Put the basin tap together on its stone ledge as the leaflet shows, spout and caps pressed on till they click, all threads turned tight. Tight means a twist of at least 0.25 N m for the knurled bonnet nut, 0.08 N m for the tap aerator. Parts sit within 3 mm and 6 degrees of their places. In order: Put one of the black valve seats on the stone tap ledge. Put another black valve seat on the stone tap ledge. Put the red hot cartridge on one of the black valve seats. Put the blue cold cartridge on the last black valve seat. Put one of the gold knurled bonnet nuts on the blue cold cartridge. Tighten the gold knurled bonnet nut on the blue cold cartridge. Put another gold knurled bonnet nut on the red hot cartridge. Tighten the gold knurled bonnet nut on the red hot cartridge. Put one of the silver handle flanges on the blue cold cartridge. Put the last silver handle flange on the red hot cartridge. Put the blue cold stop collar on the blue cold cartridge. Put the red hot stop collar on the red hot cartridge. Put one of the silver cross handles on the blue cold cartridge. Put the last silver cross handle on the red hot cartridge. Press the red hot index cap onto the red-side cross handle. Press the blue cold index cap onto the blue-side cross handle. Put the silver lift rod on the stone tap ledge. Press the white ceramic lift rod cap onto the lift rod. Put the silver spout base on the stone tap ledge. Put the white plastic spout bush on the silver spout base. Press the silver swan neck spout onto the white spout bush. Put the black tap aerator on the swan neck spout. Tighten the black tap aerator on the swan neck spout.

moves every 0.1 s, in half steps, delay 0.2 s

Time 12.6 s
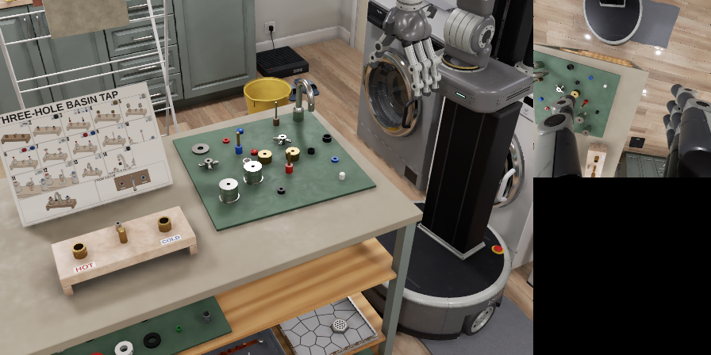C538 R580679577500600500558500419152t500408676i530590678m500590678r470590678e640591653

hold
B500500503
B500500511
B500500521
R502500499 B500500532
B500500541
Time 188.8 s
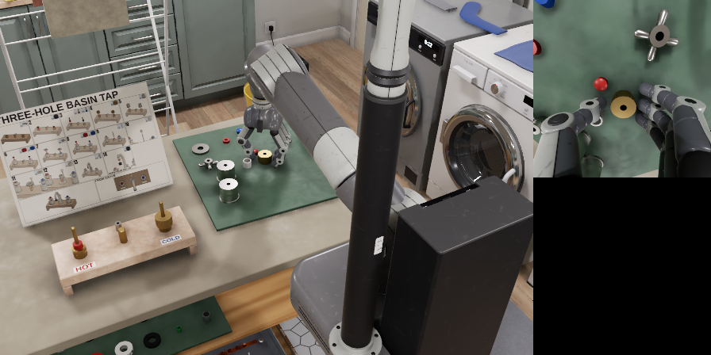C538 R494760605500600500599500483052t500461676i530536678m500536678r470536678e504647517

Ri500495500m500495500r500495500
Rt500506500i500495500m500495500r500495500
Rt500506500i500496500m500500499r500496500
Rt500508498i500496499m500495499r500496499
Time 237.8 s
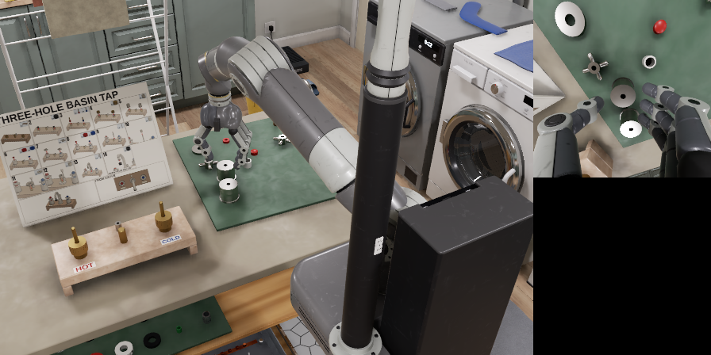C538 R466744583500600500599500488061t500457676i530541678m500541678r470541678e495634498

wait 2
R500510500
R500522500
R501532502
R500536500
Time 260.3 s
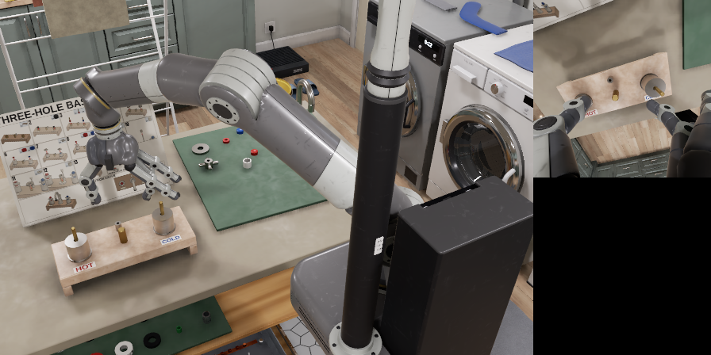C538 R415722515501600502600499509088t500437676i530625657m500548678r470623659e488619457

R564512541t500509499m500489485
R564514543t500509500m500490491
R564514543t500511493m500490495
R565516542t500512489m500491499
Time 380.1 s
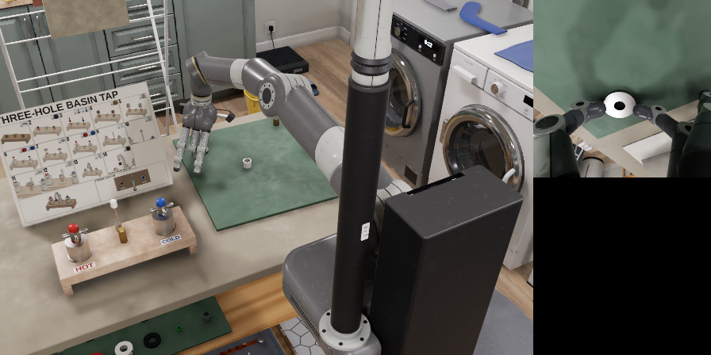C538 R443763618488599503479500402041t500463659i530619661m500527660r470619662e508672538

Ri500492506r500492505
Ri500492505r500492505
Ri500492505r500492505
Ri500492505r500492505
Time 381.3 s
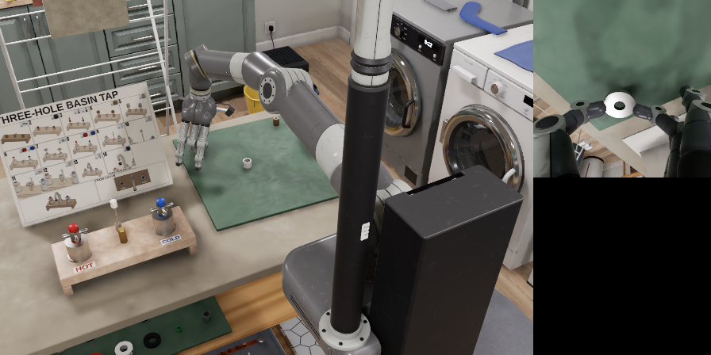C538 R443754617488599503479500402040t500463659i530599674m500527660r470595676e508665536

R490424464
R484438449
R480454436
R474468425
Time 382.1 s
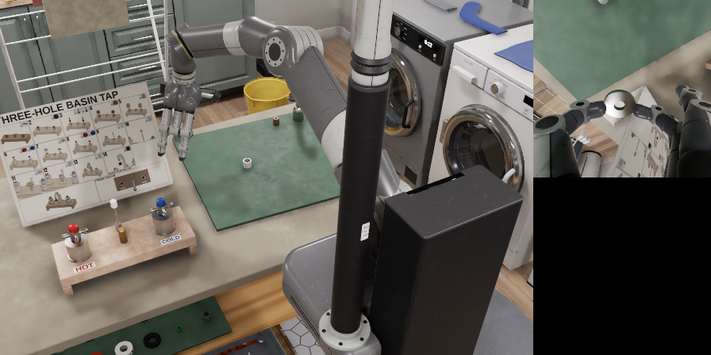C538 R435732592488599503478500402040t500463659i530596676m500527660r470595677e511635524

R477480422
R474478421
R475478423
R475478423
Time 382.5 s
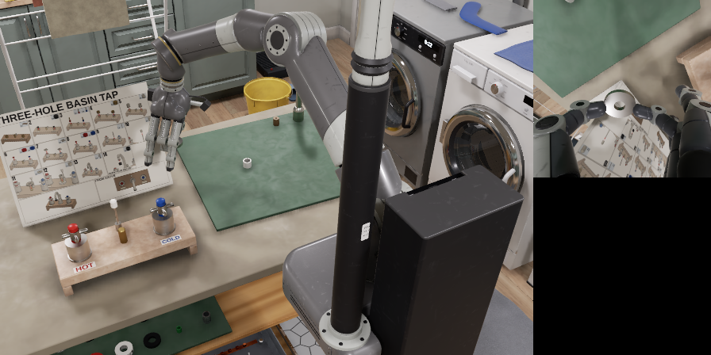C538 R430728574488599504477501403040t500463659i530596676m500527660r470595677e512625515

R475478423
R474480421497502499500
R476480420
R474478421
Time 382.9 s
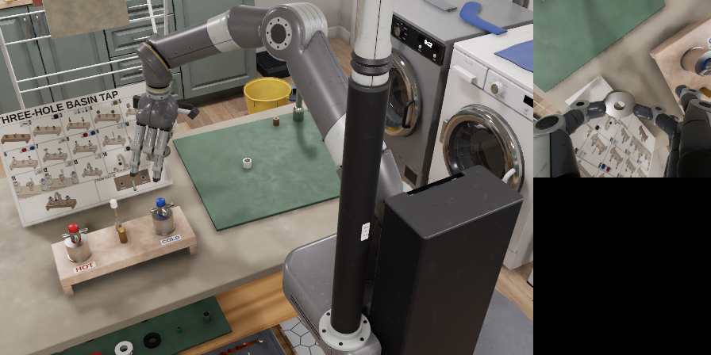C538 R424723557488599503477500403040t500463659i530596676m500527660r470595677e511618507

R474478421500500500500
R474486421
R476492420
R476496420
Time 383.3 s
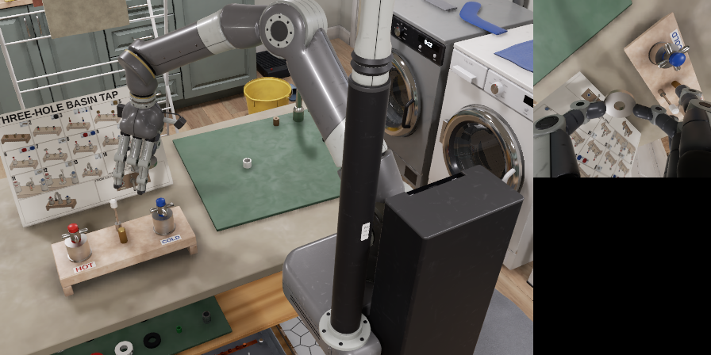C538 R419719541488599503476500403040t500463659i530596676m500527660r470595677e510614500

R474498421500502500500
R473502419
R474504421
R477514422
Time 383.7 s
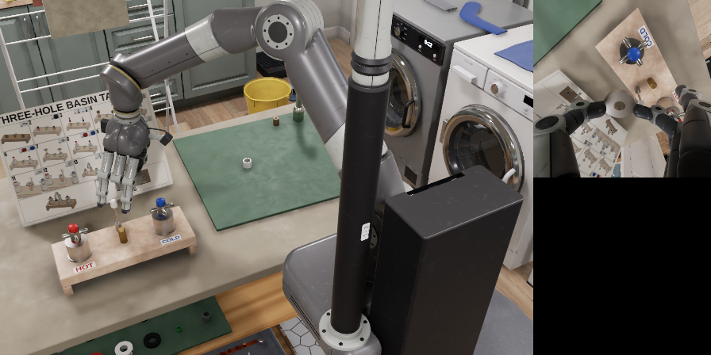C538 R413719521488599504475501403040t500463659i530596676m500527660r470595677e508611491

R479528430
R484552449
R491568471
R496560488498502501500
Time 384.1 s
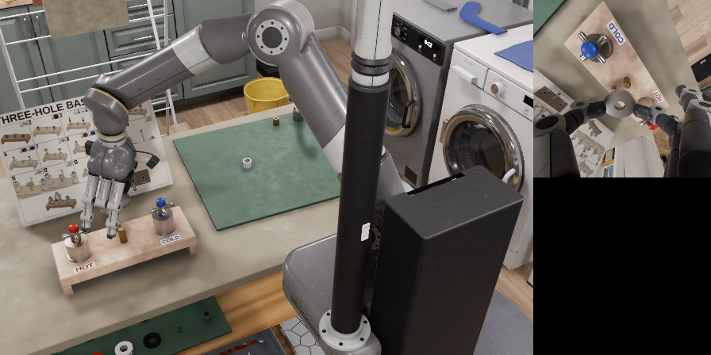C538 R409724507488599504475501403040t500463659i530596676m500527660r470595677e504611488

R500542496
R501520497
hold
R501498502
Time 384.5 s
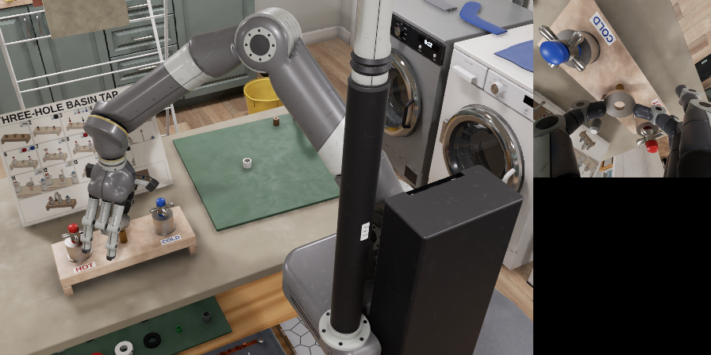C538 R408736504488599503474500403040t500463659i530596676m500527660r470595677e499615489

hold
hold
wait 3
R501508502
R504518503501500497500
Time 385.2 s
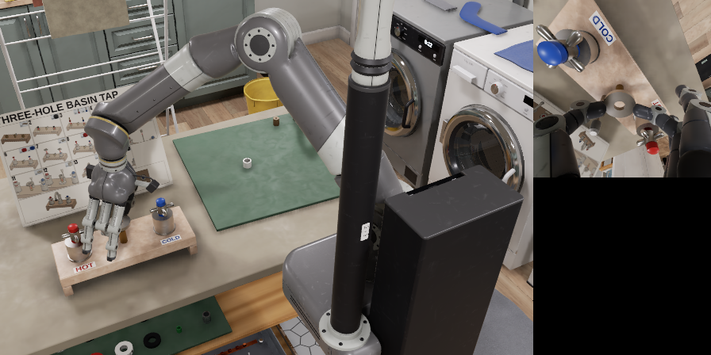C538 R408736504488599503474500403040t500463659i530596676m500527660r470595677e499615489

R503524501
R500524500
R500532500
R500540500
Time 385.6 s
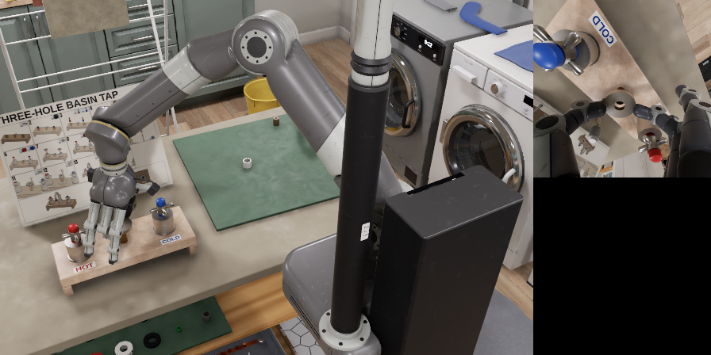C538 R408739505489599503474500403040t500463659i530596676m500527660r470595677e498617490

R500536500
R503526501
R503512501
R501502497
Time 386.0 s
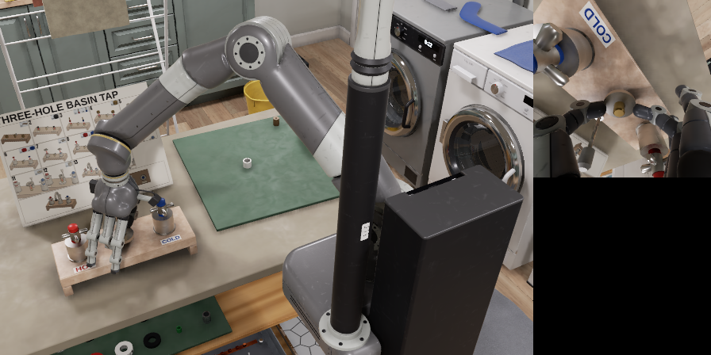C538 R408747505490599503474500403040t500463659i530596676m500527660r470595677e494620491

R502500499
hold
hold
R500500500t500510496i500499500m500485494
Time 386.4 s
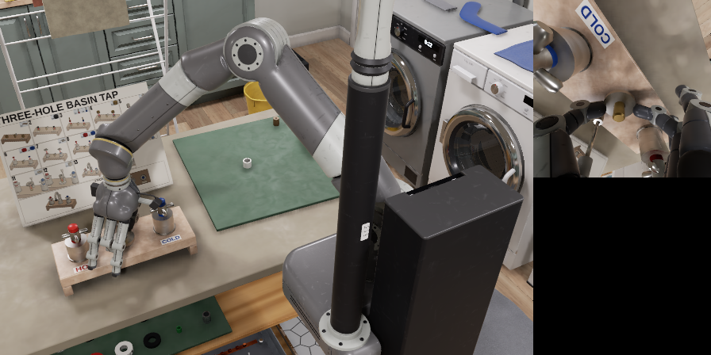C538 R408749505489599503474500403040t500463659i530596676m500527660r470595676e494620492

Rt500504498m500495498
Rt500499501i500501500m500501500
Rt500498503i500501500m500502500
Rt500496506m500504500
Rm500505500
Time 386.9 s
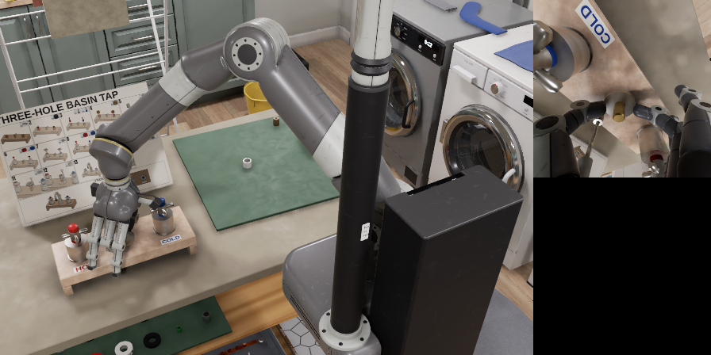C538 R408749505489599503474500403041t500463659i530595676m500527660r470595676e494621492

Rt500499502
Rt500502497
hold
hold
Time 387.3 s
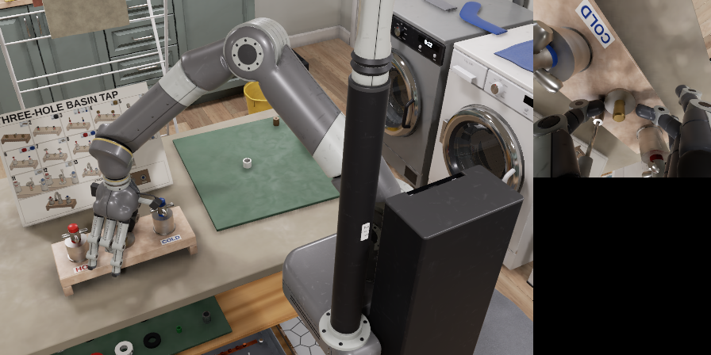C538 R408749505489599503474500403048t500461663i530596676m500532660r470595676e494621492

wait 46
R504484503
R506466508t500504497i500528481m500496500r500530480
R516444521t500510497m500495500
R528430535499502498500i500523484m500495500
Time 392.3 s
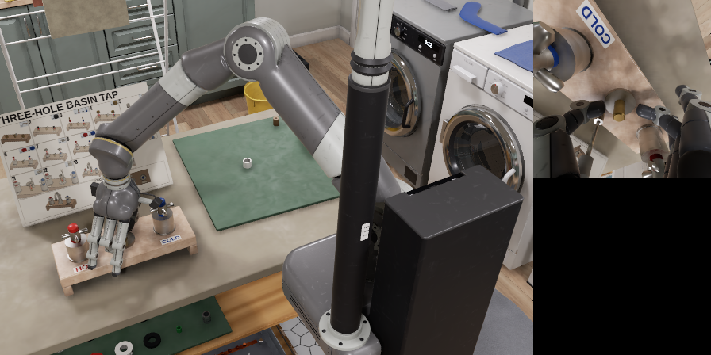C538 R408747505489599503475500403047t500462661i530597675m500532660r470596676e496619491

R544434554t500502499m500496500
R554448568498504496500t500501499m500499500r500502498
R559458577498506496500t500503498i500498502m500495498r500498501
R560464579498504496500t500503500i500499500m500499500r500501500
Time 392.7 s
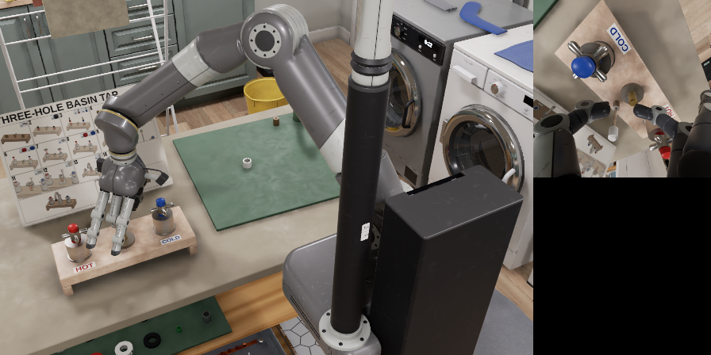C538 R416733514490599503473500404034t500469658i530625657m500527660r470624657e506612492

R563472580498504496500t500502499i500499501m500495498r500500501
R565478581498506496500t500505498i500495504m500491497r500496503
R565484583t500501500i500501499m500501501r500499500
R565492583500504496500t500500501r500502498
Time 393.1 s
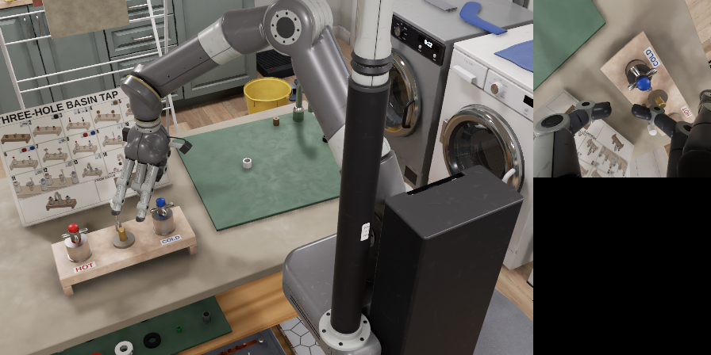C538 R428726530492600502470500404029t500472658i530623658m500524659r470625657e513610495

R566508583500506496500m500506502r500505496
R563524580498506496500
R562534578498504496500r500504496
R561538576501504497500r500502498
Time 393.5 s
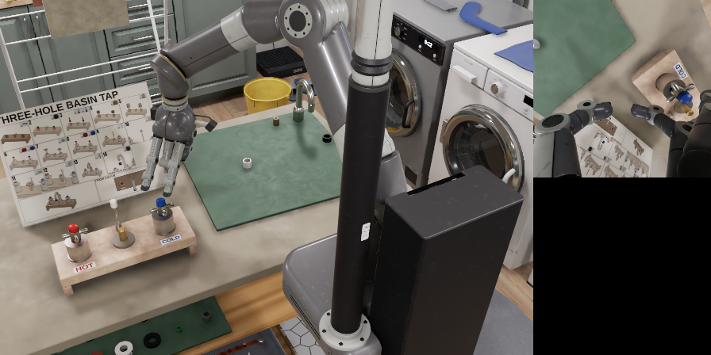C538 R444725550494600502466499406029t500473658i530624657m500525660r470622659e521611502

R561538576501504497500
R561538576501504497500
R559538577501504497500
R561538576499504498500
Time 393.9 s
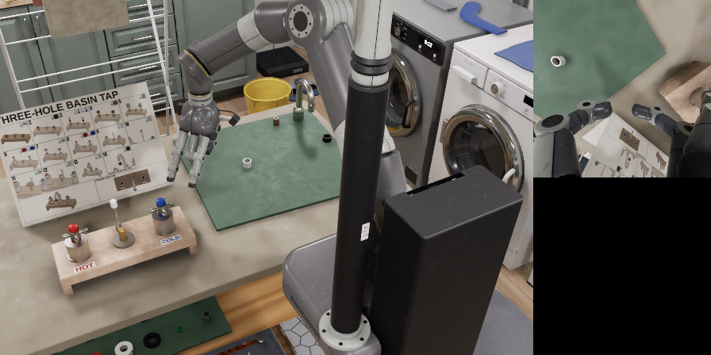C538 R457734568496600501464499407030t500472658i530624657m500525660r470624657e524616511

R562538578499506498500
R561540576501506497500
R558540571501504497500
R552538563501502497500
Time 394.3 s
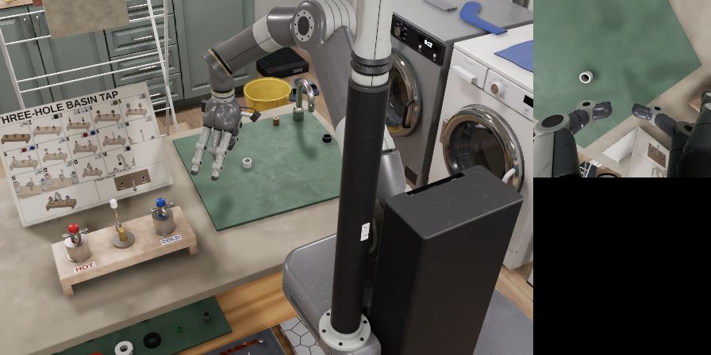C538 R470742585498600500460499408030t500472658i530624657m500525660r470625657e527624522

R536532547
R519526528502502499500
R508514511
hold
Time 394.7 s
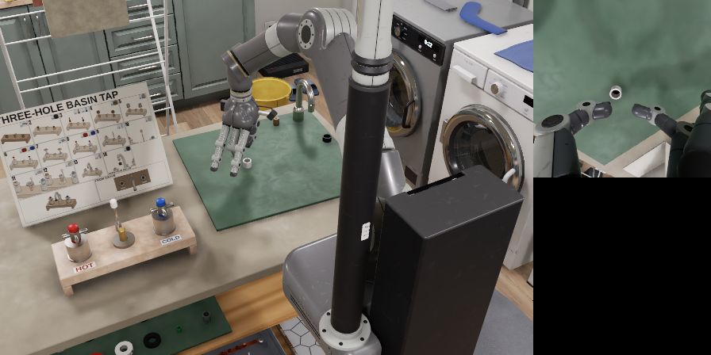C538 R480750597500600499459499409030t500472658i530624657m500525660r470625657e529630527

R502500499
hold
hold
hold
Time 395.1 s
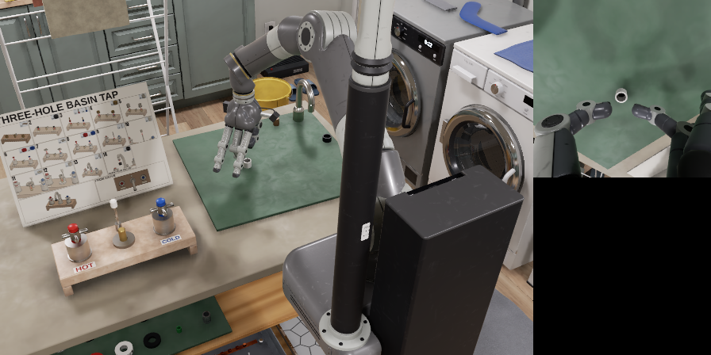C538 R481752598500600500458500409030t500472658i530624657m500525660r470625657e529632528

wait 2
R499508498
R499518498
R500530500
R500534500
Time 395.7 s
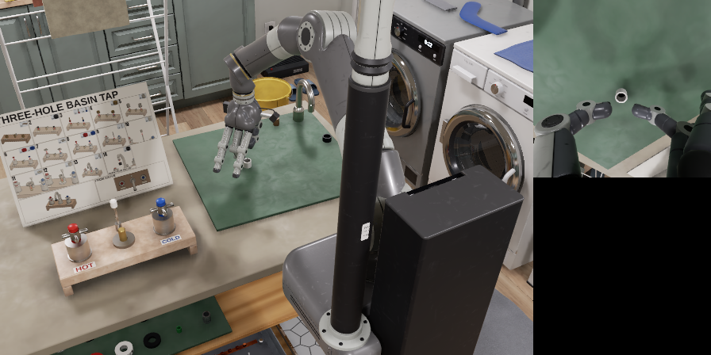C538 R481753598500600500458500409030t500472658i530624657m500525660r470625657e528632529

R502528499
R500520500
R500510500
hold
